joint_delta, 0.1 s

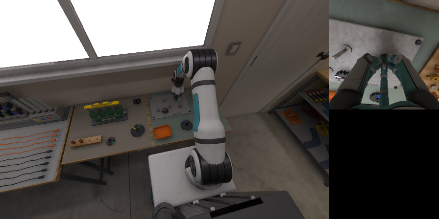R joints 7 53 88 0 39 127, 650 -69 31, 0 0 -100, -69 -72 0, 11, tips 0 -12 146, 12 -4 146, 8 11 146, -8 11 146, -12 -4 146. Torso joints 772. Base. Head -12 56. Camera 13 172 854, 54 -12 -83, -21 -98 0

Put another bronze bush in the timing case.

R500505498500497500489t500513492i482506488m489485489r511486489l515505491 E499500
